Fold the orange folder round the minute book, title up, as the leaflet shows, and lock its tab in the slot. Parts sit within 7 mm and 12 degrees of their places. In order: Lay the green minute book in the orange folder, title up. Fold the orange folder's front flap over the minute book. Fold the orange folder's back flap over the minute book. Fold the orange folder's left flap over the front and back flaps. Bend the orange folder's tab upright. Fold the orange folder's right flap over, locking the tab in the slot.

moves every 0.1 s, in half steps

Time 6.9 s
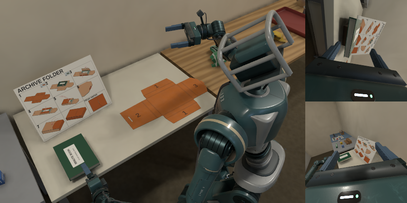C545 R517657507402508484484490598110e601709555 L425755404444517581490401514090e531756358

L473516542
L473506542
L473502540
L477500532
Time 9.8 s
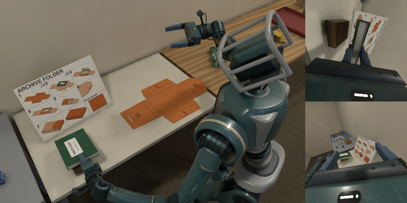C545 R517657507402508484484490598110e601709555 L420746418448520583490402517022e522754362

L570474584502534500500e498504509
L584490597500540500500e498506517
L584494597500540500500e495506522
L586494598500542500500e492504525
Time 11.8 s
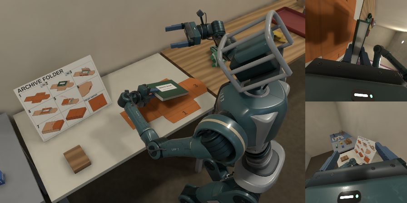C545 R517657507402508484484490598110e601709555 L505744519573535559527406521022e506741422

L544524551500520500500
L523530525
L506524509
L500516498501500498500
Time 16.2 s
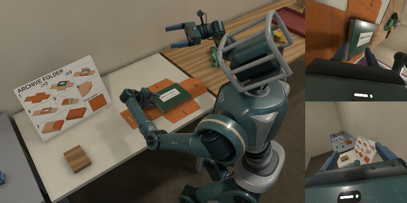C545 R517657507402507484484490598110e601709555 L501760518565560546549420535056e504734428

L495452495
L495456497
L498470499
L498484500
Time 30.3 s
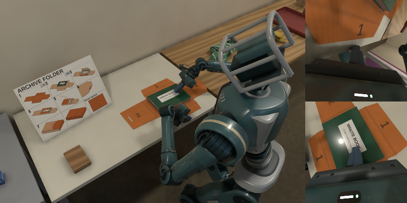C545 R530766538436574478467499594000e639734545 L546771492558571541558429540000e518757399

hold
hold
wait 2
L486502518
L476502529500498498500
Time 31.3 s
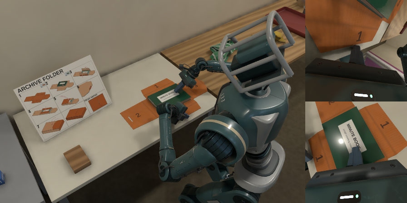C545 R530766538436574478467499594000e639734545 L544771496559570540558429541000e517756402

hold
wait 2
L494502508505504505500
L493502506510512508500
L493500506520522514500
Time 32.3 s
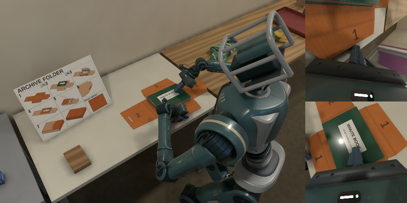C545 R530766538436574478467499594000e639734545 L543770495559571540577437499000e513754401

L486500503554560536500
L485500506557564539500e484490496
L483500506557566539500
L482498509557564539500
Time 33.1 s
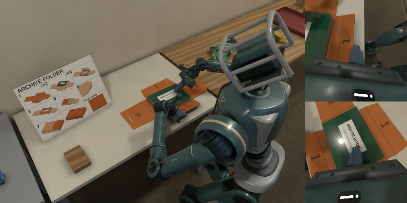C545 R530766538436574478467499594000e639734545 L540767495559570540547511412000e504747401

L475460525530534521500
L469464534517520512500
L465468542508510506500
L462476546499500504500
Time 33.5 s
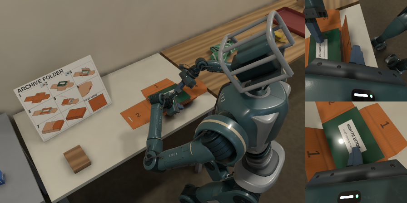C545 R530766538436574478467499594000e639734545 L536758500559570540523533408000e501742408

L459486549493494504500
L461496551488492503500
L463506552486490503500e505476552
L463518552487488505500
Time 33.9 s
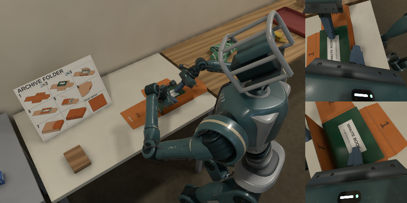C545 R530766538436574478467499594000e639734545 L528755511555574538526527407000e500736418

L463526550487488505500
L468534545489492505500
L470532538495494503500
L481530525
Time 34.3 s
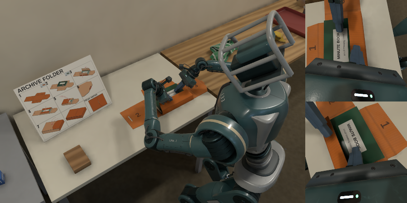C545 R530766538436574478467499594000e639734545 L522760519551578535531521407000e502732427

L492528510
L498520500
L501514498
L503510495
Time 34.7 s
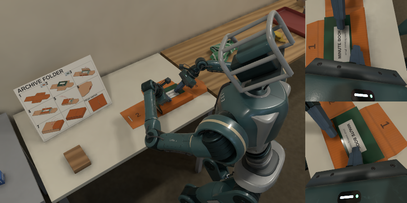C545 R530766538436574478467499594000e639734545 L521763520551579536532522408000e502733427

L505510495
L503508495
hold
hold
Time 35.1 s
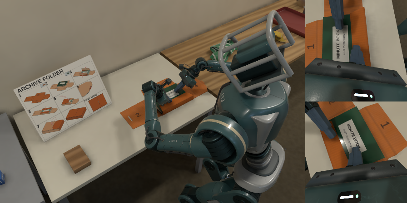C545 R530766538436574478467499594000e639734545 L521764519550579536532522408000e502733426

hold
hold
L500516498
L499530496
L499542494
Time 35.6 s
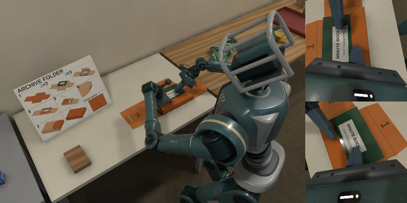C545 R530766538436574479467498594000e639734545 L522764519551578537532523408000e502734426

L498548492
L498550492
R506544501
hold
L498548492
hold
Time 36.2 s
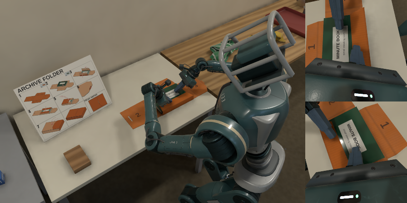C545 R530766538436574479467498594000e639734545 L522764519552577538532524408000e502734425

hold
R504524499
R500502500500496490500
R494470508512484497500 L498546492
R481442521524468506500
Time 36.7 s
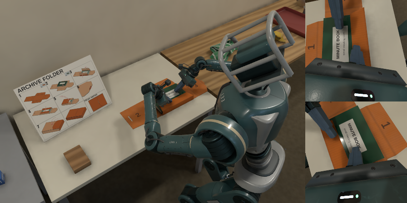C545 R530764538439576478462496593000e638733546 L521764519552577538532524408000e502734425

R466452547536452514500 L500544492
R455482569544440518500
R448498581547434521500
R446502583549434523500
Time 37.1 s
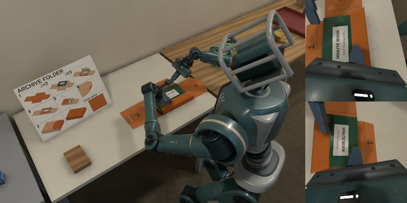C545 R523757549438575476436469570000e628729549 L521764519552577538532524408000e502734425

R447504585551436524500
R447506585551436524500
R449512578551436524500
R455522569549440525500
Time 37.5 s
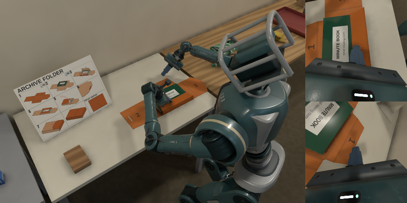C545 R511757566437572472423439518000e612727550 L521764519552577538532524408000e502734425

R467540551545448524500
R481554531535458518500
R493550514521476509500
R497530505
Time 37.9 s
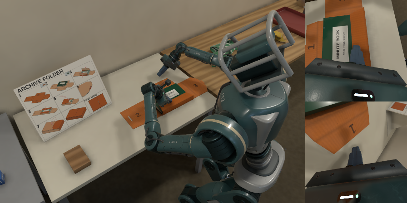C545 R506765575435570470436429472000e602726548 L521764519552577538532524408000e502734425

R499518502
hold
R499508502
R499506502
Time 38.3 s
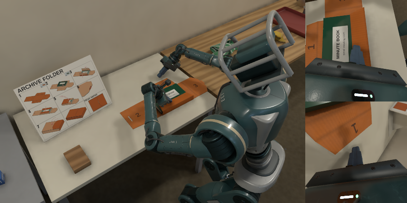C545 R506767575435570471436429471000e602727548 L521764519552577538532524408000e502734425

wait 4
R497506503
R497508505
hold
hold
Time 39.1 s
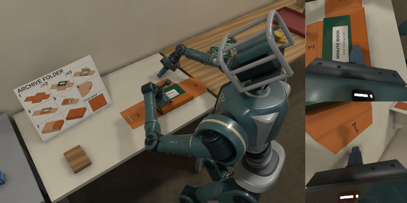C545 R505768575435570471436429471000e602727548 L521764519552577538532524408000e502734425

hold
R497508503
R495512505
R493514506
R493514506502498500500
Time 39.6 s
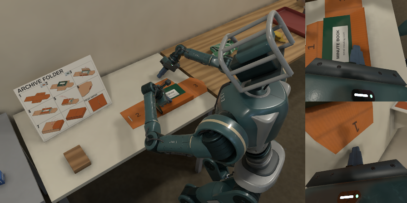C545 R505769576435570471436429471000e600727547 L521764519552577538532524408000e502734425

R495514505
R497516505
R499516502
R499516502
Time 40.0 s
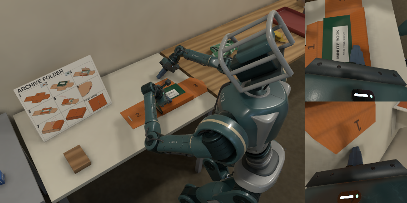C545 R505771576436571471436429470000e599727547 L521764519552577538532524408000e502734425

R499516502
R499504502
hold
hold
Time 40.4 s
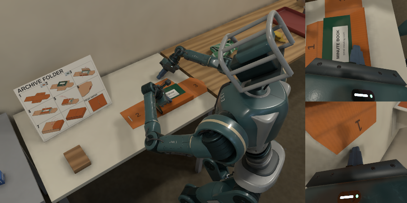C545 R505772576436571471436429470000e599727547 L521764519552577538532524408000e502734425

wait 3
R498504500
R504504491
R512504481498500499500
R511504485
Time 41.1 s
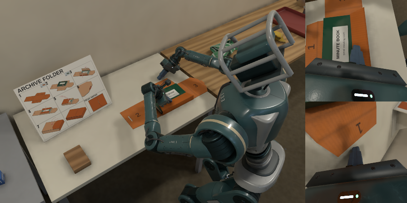C545 R506772574436571471436429470000e602728547 L521764519552577538532524408000e502734425

R504504493
hold
hold
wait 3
R500504500
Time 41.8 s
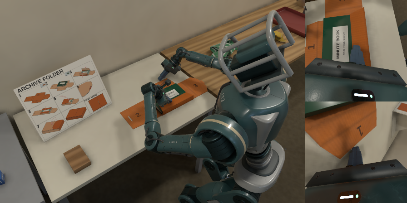C545 R507772573436571470436429471000e603729547 L521764519552577538532524408000e502734425

R501504498
hold
hold
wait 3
R501504498493506498500
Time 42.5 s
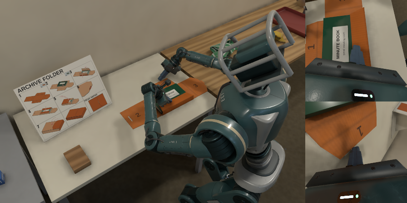C545 R507772573436571471436429471000e604729547 L521764519552577538532524408000e502734425

R503502497488512495500
R504502499477522489500
R504502501468532485500
R504502501458542481500
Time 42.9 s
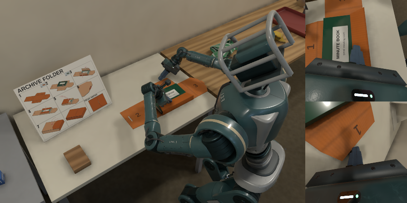C545 R507771573435570471429431492000e605729547 L521764519552577538532524408000e502734425

R506502501451548477500
R508504500444554475500
R510506500440560474500
R512506497438564472500
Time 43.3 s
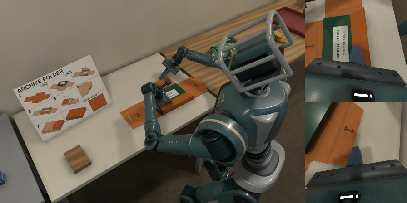C545 R508771574435570471426450545000e606729548 L522764519552577538532524408000e502734425

R512504497437564470500
R512502497435564471500
R510498498438564472500
R508484498446556474500
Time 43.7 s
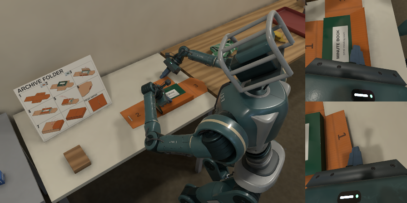C545 R510770574435570471449487585000e608729548 L522764519552577538532524408000e502734425

R508470492453546479500
R511462485463538482500
R516460480468532485500
R521464470477522491500e540502504
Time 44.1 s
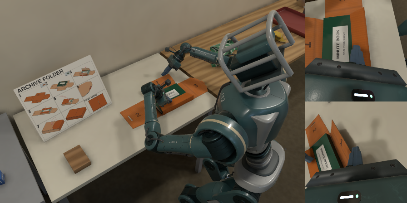C545 R513762571436571471482523596000e613727550 L522764519552577538532524408000e502734425

R526468463488510495500e546504503
R528476456499502494500
R528484456502498493500
R530496454505496495500
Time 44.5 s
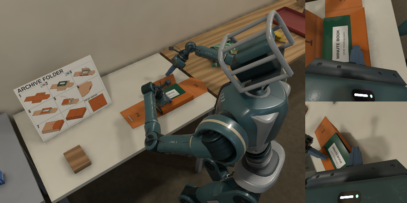C545 R519756562437573471488527596000e622727551 L522764519552577538532524408000e502734425

R532506453507496494500
R530518454506496492500
R528528456506496490500
R525534461504496491500
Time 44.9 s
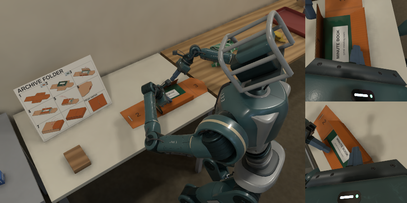C545 R526758552441577474487522597000e630726551 L522764519552577538532524408000e502734425

R522534466502496493500
R515532478
R504528493
R495522505
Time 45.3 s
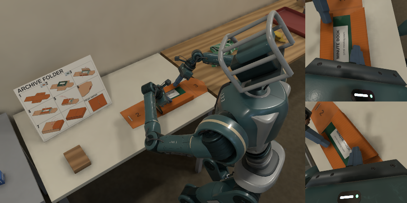C545 R529763547444579475486521597000e634727550 L522764519552577538532524408000e502734425

R491514513
R489508515
R491508513
hold
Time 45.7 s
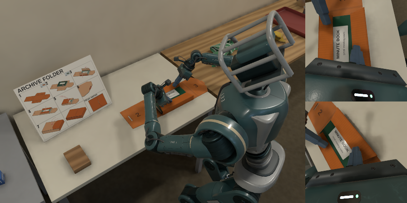C545 R528764549444579474485521597000e632728550 L522764519552577538532524408000e502734425

hold
hold
hold
hold
R497506503502494501540
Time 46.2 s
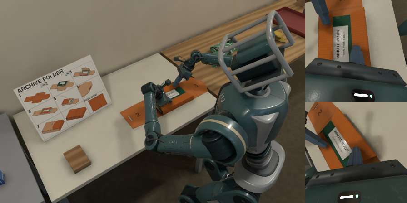C545 R528765549444579474485521597000e632728550 L522764519552577538532524408000e502734425

R498504499505486503540
R501504494507484502540
R504506491507484502540
R505506488507482502540
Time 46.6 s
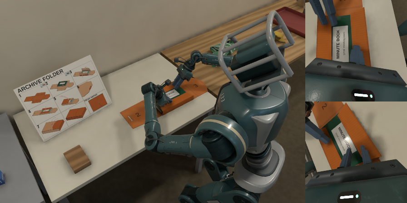C545 R529764546445578471475517595028e633727550 L522764519552577538532524408000e502734425

R508506490507480502540
R508506492509480504537
R510506491509480504500
R512506491507478504500
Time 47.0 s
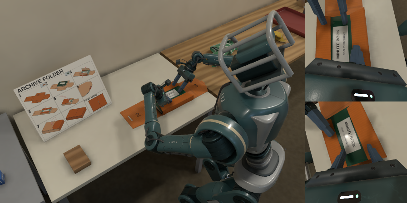C545 R532764542447578468458509591069e634727550 L522764519552577538532524408000e502734425

R513508493507478502500
R509508496507484502500
R505506497502490501500
R502506500500494500500
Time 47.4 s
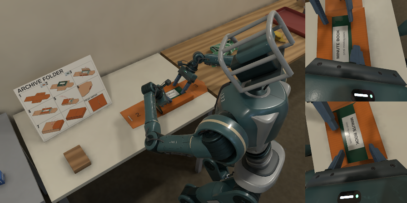C545 R534765541449579466449505586074e636726550 L522764519552577538532524408000e502734425

R500506502500496500500
hold
hold
R497504503
